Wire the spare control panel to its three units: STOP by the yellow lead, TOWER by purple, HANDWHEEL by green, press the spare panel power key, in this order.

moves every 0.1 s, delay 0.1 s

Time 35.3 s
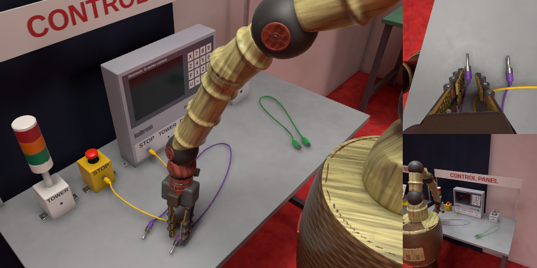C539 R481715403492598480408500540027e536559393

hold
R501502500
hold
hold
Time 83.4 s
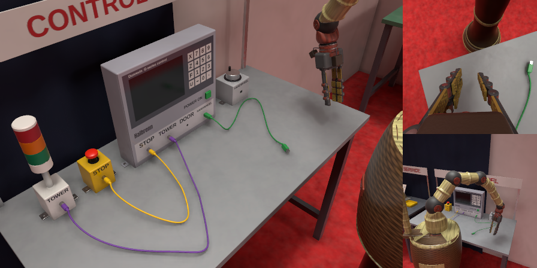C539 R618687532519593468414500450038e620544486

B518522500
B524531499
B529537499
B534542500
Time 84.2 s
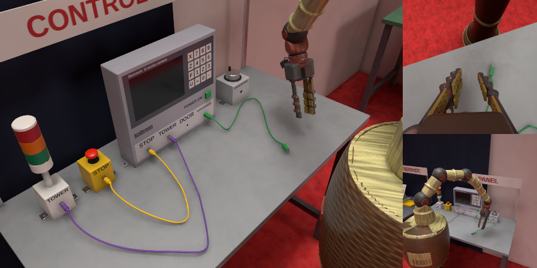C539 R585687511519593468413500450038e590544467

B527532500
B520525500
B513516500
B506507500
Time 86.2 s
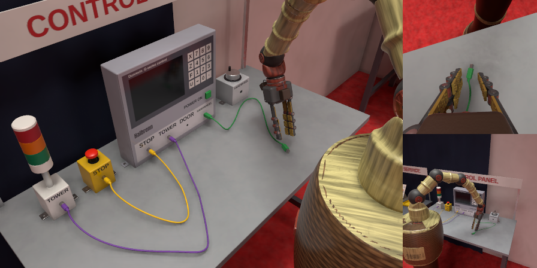C539 R570703501520592466414500448038e571557461

R501519498
R500516499
R500514498
R500508499500500500500
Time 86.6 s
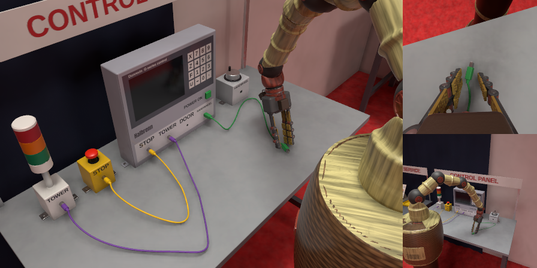C539 R570713501521592465415500448038e570566462

hold
R501502498500500500462
hold
R500502498500500501500
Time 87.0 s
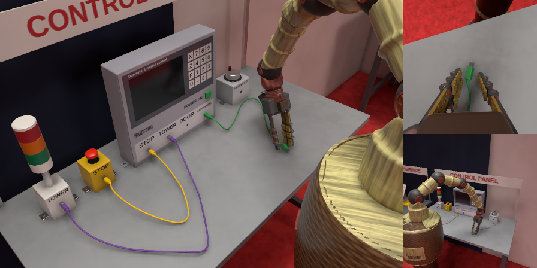C539 R570714501522591466414501448038e570568463

hold
hold
hold
hold
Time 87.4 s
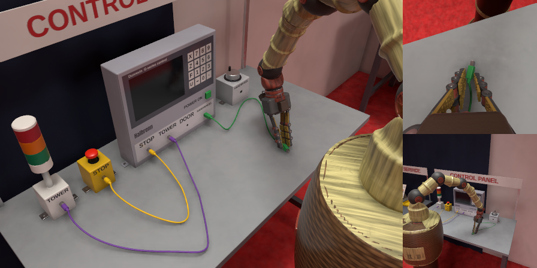C539 R571714502522592466414501449016e570568463

hold
hold
hold
hold
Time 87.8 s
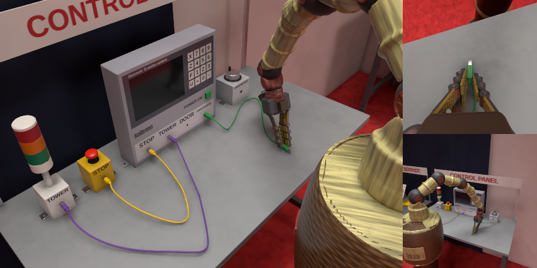C539 R570714502521592466414501448013e570568463

hold
R506490494499496501500
R512480493500491501500
R519475497502485502500
R524478498503479503500
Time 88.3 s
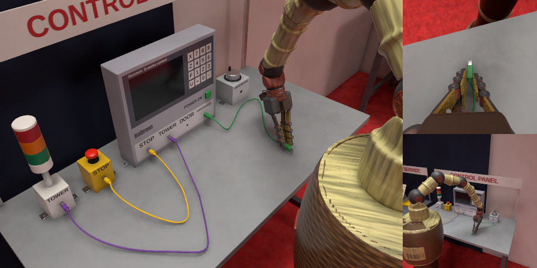C539 R572712500522592467417500445013e571563461

R527483499504476504500
R527487501505476503500
R526488502504476502500
R525488502504475501500
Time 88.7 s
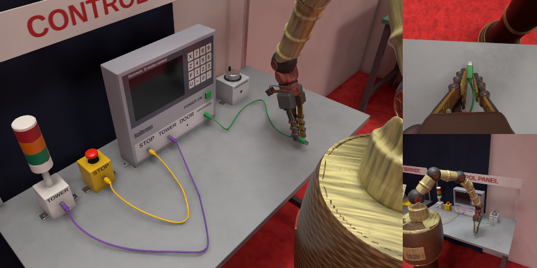C539 R582704500526595480438500421013e576550457

R524489503504475500500
R524490504504476499500
R521490507504476498500
R518491511504475497500
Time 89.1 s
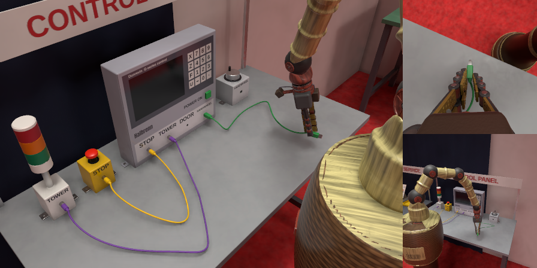C539 R593700502529596496472504404013e581542452

R515492515504475496500
R513493520504476496500
R511495523504476494500
R509496524504476493500
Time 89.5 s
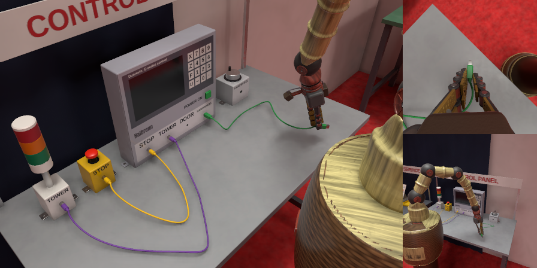C539 R600697507531594513509510401013e585540449

R507496526504477492500
R507495526504477491500
R507495525504477490500
R505495525504477490500
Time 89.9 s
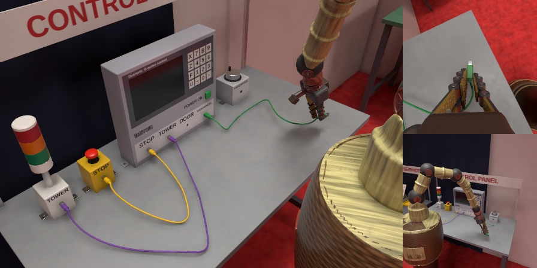C539 R604696519534590528545511411013e586544446

R501496524503478489500
R496496522503479488500
R491496521504479487500
R487496519504479486500
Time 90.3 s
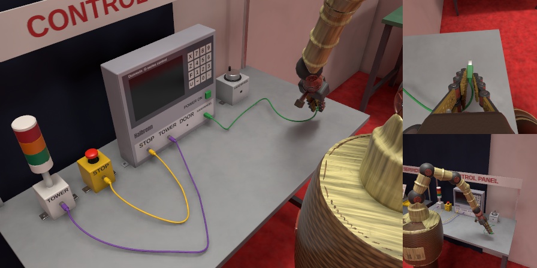C539 R605695531535582545576503435013e586550444

R484497517503480485500
R481497516503481484500
R479498516503481483500e485518505
R478497516503482483500
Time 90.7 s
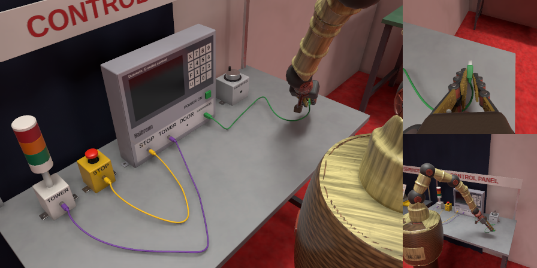C539 R599695540537572559591485461013e582557442

R478498516503483482500
R478498516503483481500
R479498514503484481500
R478498513503485481500
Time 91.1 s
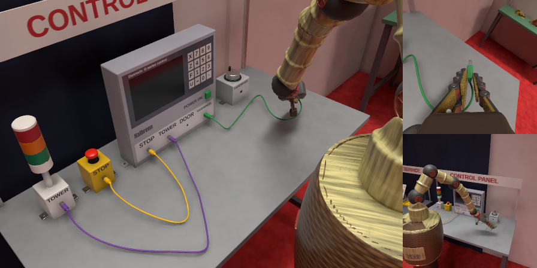C539 R590695547538562569591464482013e575565444

R477499512503486480500
R477500510503487479500
R477501508503487478500
R476503506503488477500
